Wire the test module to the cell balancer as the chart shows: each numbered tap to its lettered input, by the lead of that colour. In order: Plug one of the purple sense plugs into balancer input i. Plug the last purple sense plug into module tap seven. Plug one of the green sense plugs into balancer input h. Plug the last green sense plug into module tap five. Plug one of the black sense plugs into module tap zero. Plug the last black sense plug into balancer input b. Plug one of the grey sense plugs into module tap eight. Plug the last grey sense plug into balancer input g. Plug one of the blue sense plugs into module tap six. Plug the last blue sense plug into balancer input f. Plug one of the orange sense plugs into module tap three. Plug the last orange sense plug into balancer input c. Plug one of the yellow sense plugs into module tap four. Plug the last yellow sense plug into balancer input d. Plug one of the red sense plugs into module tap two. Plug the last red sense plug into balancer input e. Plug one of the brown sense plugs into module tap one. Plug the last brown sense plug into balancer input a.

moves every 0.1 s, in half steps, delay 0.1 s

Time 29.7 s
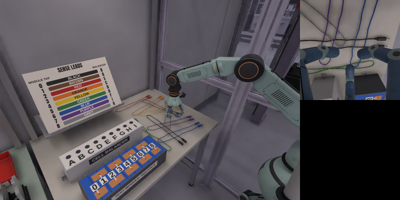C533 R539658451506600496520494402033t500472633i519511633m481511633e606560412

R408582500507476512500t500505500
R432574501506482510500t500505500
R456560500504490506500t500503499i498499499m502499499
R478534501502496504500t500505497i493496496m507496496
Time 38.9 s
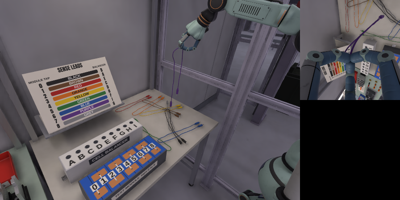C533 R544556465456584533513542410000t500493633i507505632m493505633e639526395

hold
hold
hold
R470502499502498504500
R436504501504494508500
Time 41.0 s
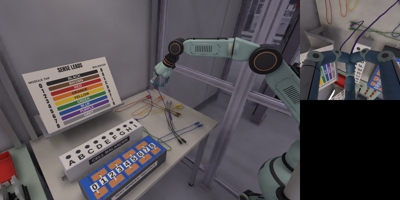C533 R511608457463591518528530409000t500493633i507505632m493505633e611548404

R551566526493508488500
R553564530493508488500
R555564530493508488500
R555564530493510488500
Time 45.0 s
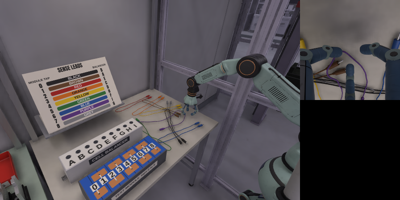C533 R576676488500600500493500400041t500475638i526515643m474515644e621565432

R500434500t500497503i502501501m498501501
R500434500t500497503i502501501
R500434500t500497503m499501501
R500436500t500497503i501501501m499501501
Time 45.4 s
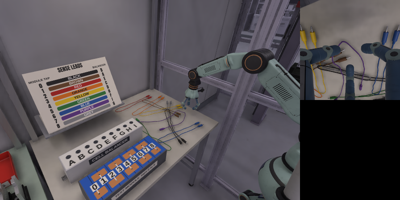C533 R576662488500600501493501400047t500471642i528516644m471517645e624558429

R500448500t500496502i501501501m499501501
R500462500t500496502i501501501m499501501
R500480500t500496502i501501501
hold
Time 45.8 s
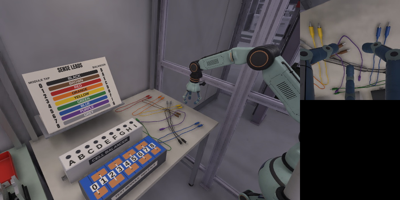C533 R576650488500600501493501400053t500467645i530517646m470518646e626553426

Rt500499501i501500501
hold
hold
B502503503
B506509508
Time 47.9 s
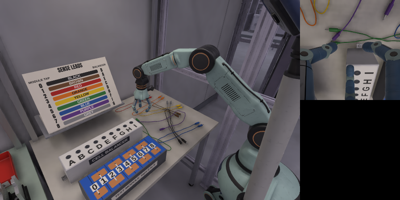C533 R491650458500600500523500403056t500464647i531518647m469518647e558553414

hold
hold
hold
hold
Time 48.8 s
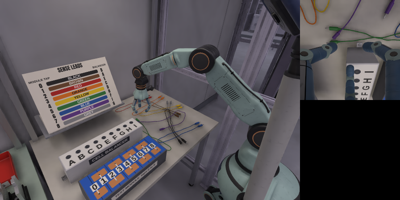C533 R491649458500600500523500403056t500464647i531518647m469518647e558552413

R509498512
R511510514500506500500
R513522515500510500500
R515532519500512498500
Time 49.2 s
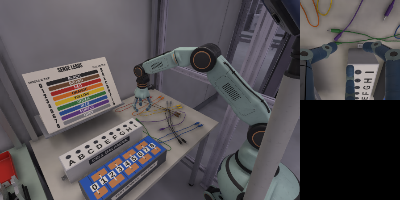C533 R493648460499600501520501402056t500464647i531518647m469518647e559552414

R515538519500514500500
R513542517500516502500
R513544515500516500500
R513544515500514500500
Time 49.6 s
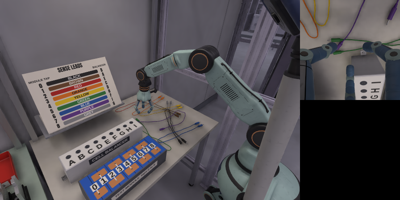C533 R496656464499600501510501401056t500464647i531518647m469518647e558555417

R509540512500510500500
R506532506498506498500
R502522504
hold
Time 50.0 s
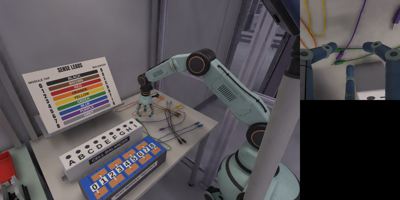C533 R498665467500600500502500400056t500464647i531518647m469518647e557559420

hold
R500500500
hold
R500502500t500497495i502501493m498501493
R500506498t500501492i497498486m503498486
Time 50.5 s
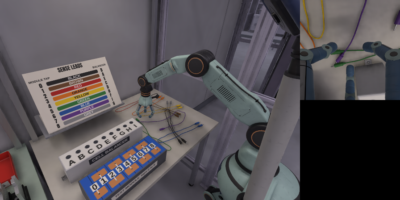C533 R498666467500600500502500400056t500464647i531518647m469518647e556560420

R500514496t500505487i496498487m504497487
R500520496t500509490i493496492m507496492
R500526496i491495498m508495498
R498528494i490495500m509495500
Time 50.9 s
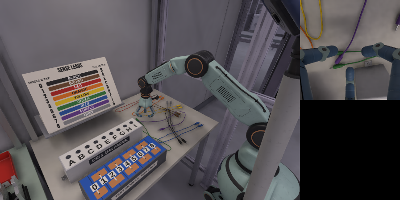C533 R498669467500600500502500400045t500469634i526515633m474515633e556561421

R498528494t500503500i495497500m504498500
R500528494t500505500i496498500m504498500
R500526494t500507500
R500522496
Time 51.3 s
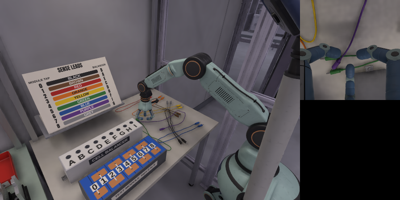C533 R498675465500600500502500400030t500474633i518511633m481511633e554564421

R500516496t500504500m501499500
R500508498t500501499i496497498m504497498
Rt500501500i500500499m500499500
R500500500
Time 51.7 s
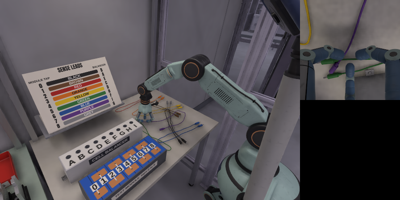C533 R498679465500600500502500400022t500480633i516509633m484510632e553565422

Ri502501501m499501501
R500502500
R500518500
R498534498
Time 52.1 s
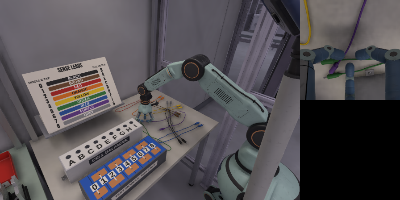C533 R498679465500600500502500400023t500480633i517510633m484509633e553566422

R498540498
R500538498
R500524500
hold
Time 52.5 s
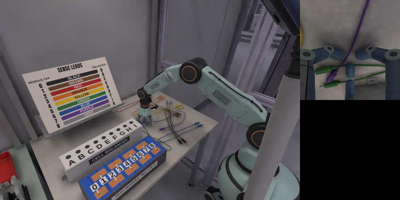C533 R497686464499600500502500400022t500481633i517509632m485510631e551570423

Rm498500503
hold
Rt500504501i496498501m497501503
hold
Rt500504501
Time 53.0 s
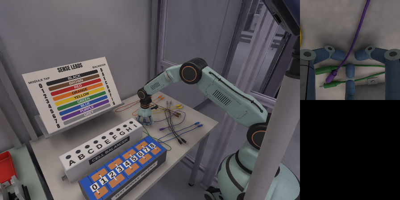C533 R497686464499600500502500400019t500483632i515508632m484510630e551570423

Rt500504501i497498501
Ri497498501
Rt500503501i497498501
Rt500503501i497498501
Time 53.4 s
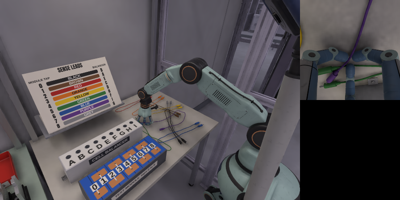C533 R497686464499600500502500400013t500488632i511506632m484510630e551570423

Rt500504501i497498501
Rt500504501i496498501
Rt500504501
Rt500504500i500500501m498501502
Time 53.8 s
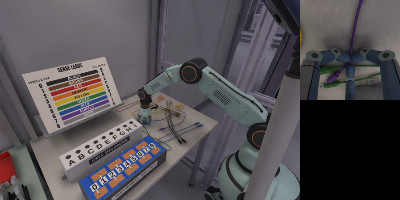C533 R497686464499600500502500400009t500492632i508505632m484510630e552570423

Rt500501499i498499499m500499501
Rt500503498i495497497m503497500
Rt500504497i493495495m505496498
Rt500505497i492495495m505496498
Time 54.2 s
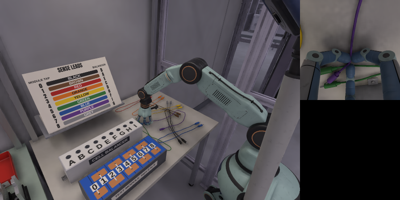C533 R497686464499600500502500400008t500493632i508505632m484510630e551570423

hold
hold
Rm503498500
R504512500
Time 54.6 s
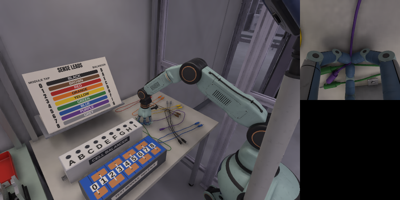C533 R497686464499600500502500400005t500494631i507505631m486508629e551570423

R514508501
R528502503
R542498504
R552494506
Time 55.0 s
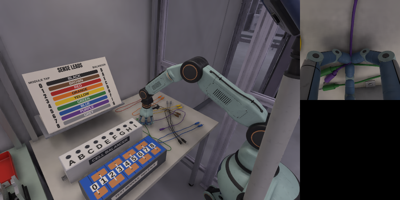C533 R501686465499600500502500400005t500494631i507505631m486507629e553568423

R556494508
R554496508
R554500508
R554502506
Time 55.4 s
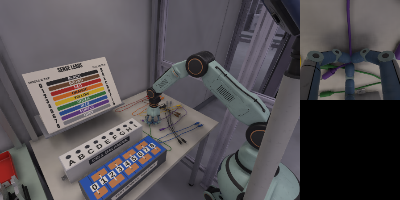C533 R513685466499600500502500400004t500494632i507505632m487507630e558562424

R544506506
R532510505
R518508501
Rm503499499
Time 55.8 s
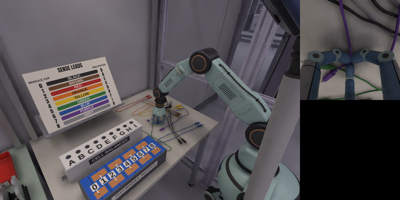C533 R521686467499600500502500400004t500494631i507505631m487507630e562559426

hold
hold
hold
Rt500492506i503502502m503499501
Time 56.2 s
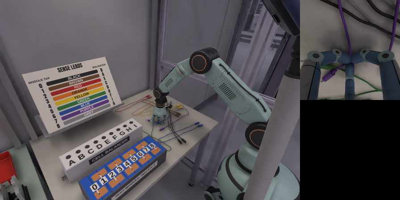C533 R522686467500600500502500400004t500494631i507505631m487507630e562559426

Rt500493505i502501500m496503503
Rt500495502i503501500
Rt500496500i505502503m495503503
R500506502i505502503m496502502
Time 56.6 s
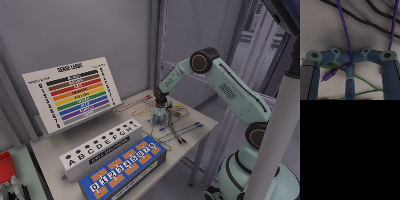C533 R522686467500600500502500400009t500491632i510507632m485509632e562559426

Rt500497500i505502503m495502503
Rt500496500i506501503
Rt500496501m494501503
Rt500495502i506500503
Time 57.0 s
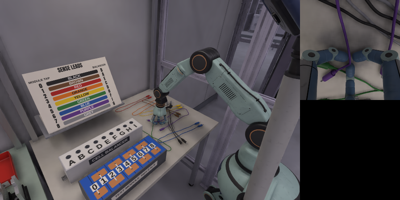C533 R522686467500600500502500400014t500487632i511507632m484510632e562559426

Rt500494503
hold
hold
Rt500494502i503505503m501501502
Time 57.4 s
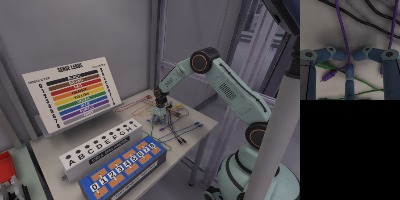C533 R522686467500600500502500400019t500483633i513506633m482510633e562559426

Ri503506503m502502501
R498502500i503506503
R500474498t500495501i503506502m502502501
R500442498i504505503m500501502
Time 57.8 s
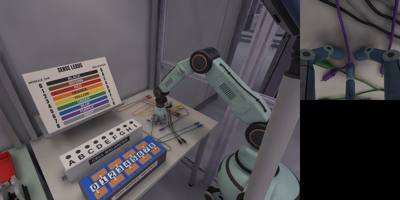C533 R522685467500600500502500400023t500479634i515511634m483511634e563558426

R498422500t500496501i505502503m498500502
R500426500t500495501i506501502m497500502
R500452500t500498501i505500502m497500502
Rt500501500i503500502m497500502
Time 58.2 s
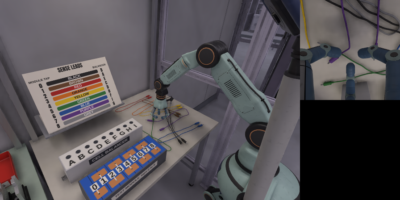C533 R522670467499600500502500400033t500473635i520514637m482512636e567550421

Rt500503499i501499501
Rt500503499i501499502m498501502
Rt500502499m498501502
hold
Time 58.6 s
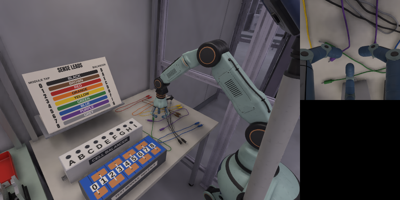C533 R522669467500600500502500400034t500476634i523513639m479512638e567549421

Rt500501499i501501501m498501501
Ri501501501m498501501
Rm498501502
Ri501501502
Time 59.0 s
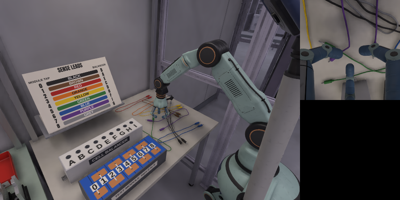C533 R522669467500600500502500400035t500477633i524514641m477513640e567549421

hold
Ri501501501m499501501
Ri502501501m498501501
Ri502501501m498501501
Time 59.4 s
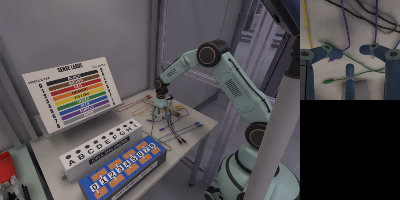C533 R522669467500600500502500400037t500477633i525515642m476514641e567549421

Rt500499501m499501501
Rt500498503i502501501m499501501
Rt500498503m499501501
Rt500499503i501501501m499501501
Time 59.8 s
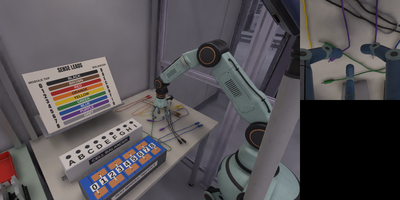C533 R522669467500600500502500400041t500476635i527516643m474515643e567549421

Rt500499503i501501501
Rt500499503m499500501
Rt500498503i501500501m499500501
Rt500497503i501500501
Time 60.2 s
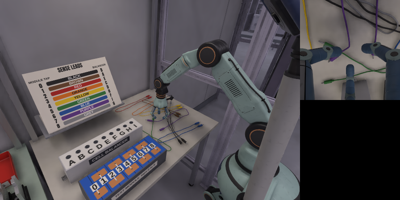C533 R522669467500600500502500400044t500474639i528517644m473516644e567549421

Rt500497503m499501501
Rt500497503i501501501m499501501
Rt500497503i501501501m499501501
Rt500496502i502501501m499501501
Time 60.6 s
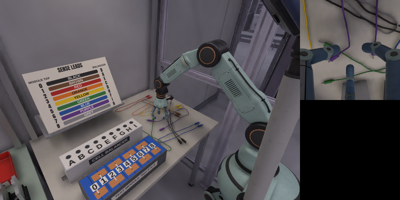C533 R522669467500600500502500400050t500470644i530517646m471517645e567549421

R498498500502498500500t500496502m498501501
R494492498510484502500t500496502
R490486496518466503500m499500501
R490490496524454503500m499500501
R492500496526448501500
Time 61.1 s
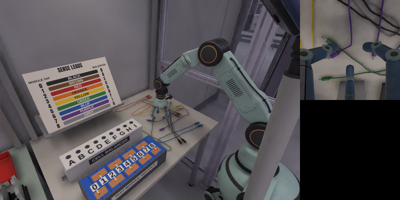C533 R520668467498600507515507401055t500465646i531518646m470518646e568547418

R494504496524446501500
R494506496522446503500
R496506498522452507500
R498508500521458515500
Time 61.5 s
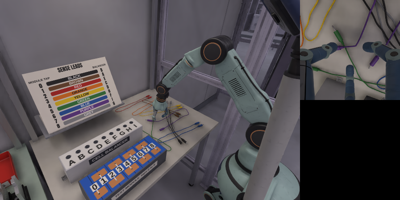C533 R519668467491597523551524418056t500464646i531518646m469518647e569543414

R496512498517474531500
R496514498514488547500
R498512500512486546500
R500512502518474535500
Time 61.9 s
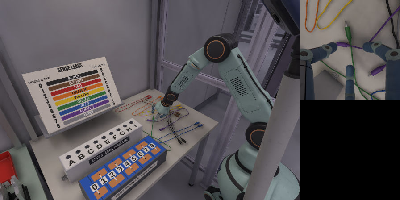C533 R517670466465588531560547435056t500465646i531518646m469518647e572541415

R496512500519460521500
R496512502521454511500
R496516502518460507500
R494518502514468507500
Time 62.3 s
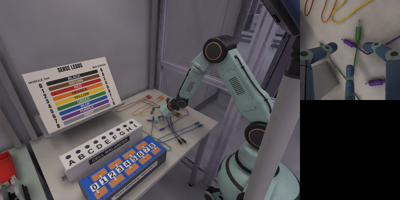C533 R515672467442576529564565459056t500465646i531518646m469518647e573545421

R496512502508482506500
R498504500502494502500
R500500500
hold
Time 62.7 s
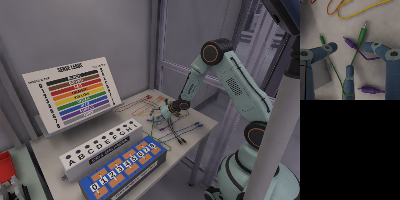C533 R514675467435572525567569474056t500465646i531518646m469518647e573549426

hold
hold
R480506511500496496500
R463514522500490494500
R465530522498490494500
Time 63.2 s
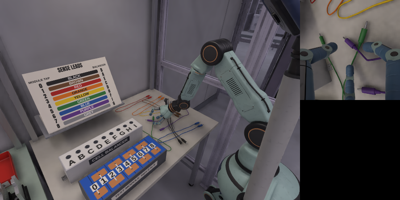C533 R513675468436573524568569475056t500465646i531518646m469518647e573549426

R477538513498490494500
R488526505
Ri500503501
Ri500505501m500503500
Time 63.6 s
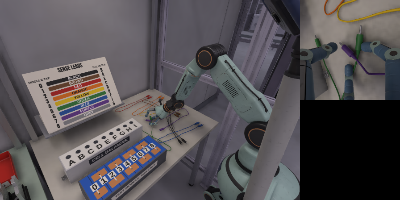C533 R508680471437575519572566479052t500465646i530514645m470513646e569555429

R498508500m499504501
Ri501506501
R496504500
R492488500500496500500
R490476500500494500500
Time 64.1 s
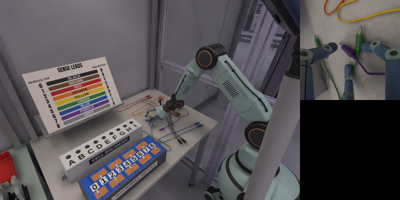C533 R507680471437576519573565479053t500465646i530515645m470514646e569555429

R488496503500494502500i500501501
R490522502500494504500
R494524502500494502500
R498512500
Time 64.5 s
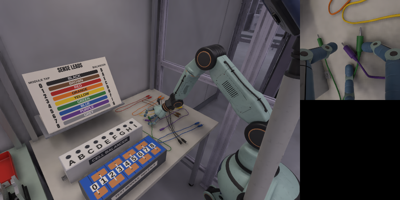C533 R505680471435575516573567483052t500465646i530515646m469514646e569556430

Ri501506501
Ri502507501
Ri503507501
R496504500
R494488500500502500500
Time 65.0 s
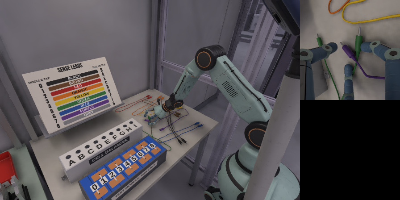C533 R505680471435575516573566484052t500465646i530514645m470513646e569557430

R490476500500504500500
R490496498500506500500i500500501
R492522498
R494524500498502500500
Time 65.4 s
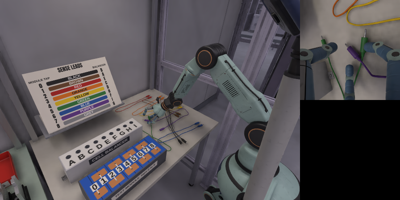C533 R503678471436575517573566482056t500465646i532520646m469517647e569555428

hold
Ri501504501
Rm499504501
Ri502505501m498504501
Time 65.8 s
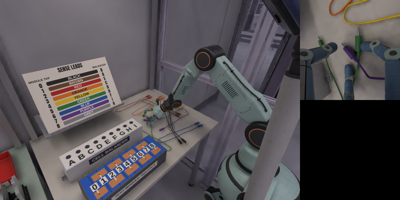C533 R503680471436575517572566481052t500465646i530514646m470514646e568557429

R492508502
R488510503m498503501
R490510502
hold
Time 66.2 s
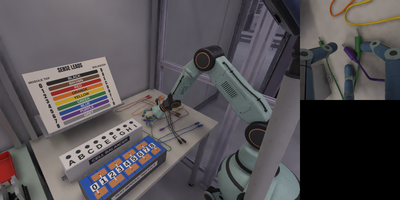C533 R502680471436575517572566481052t500465646i530513645m470513645e567557429

R496508500500500500500
hold
hold
hold
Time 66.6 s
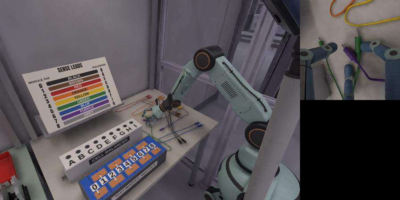C533 R502680471436575517573566481052t500465646i530513645m470513645e567557429

hold
Ri496502501m504502501
hold
hold
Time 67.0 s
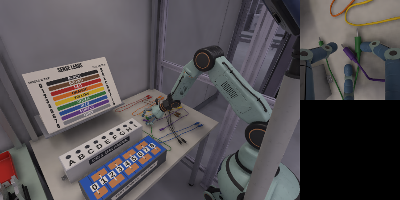C533 R501681471436575517572566481050t500465646i529513645m471513645e567557429

Ri499503501m501503501
Ri501504502m499504502
hold
hold
